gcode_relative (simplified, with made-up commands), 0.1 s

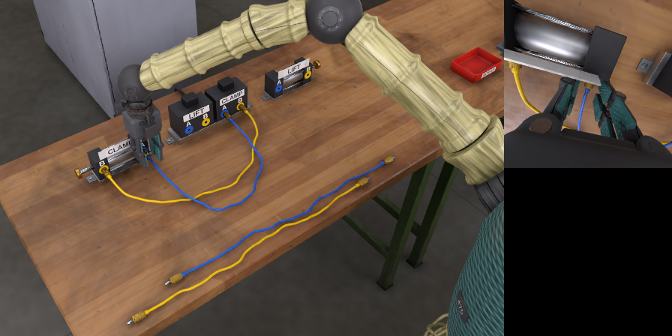R 895 -464 55, -1 1 -100, -80 -60 0, 32. Camera 617 562 1069, 0 -69 -72, -100 -1 1

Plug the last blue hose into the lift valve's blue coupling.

G91 G1 X-3.6 Y7.5 Z5.0 A0.0 B0.0 C1.5 S50.0
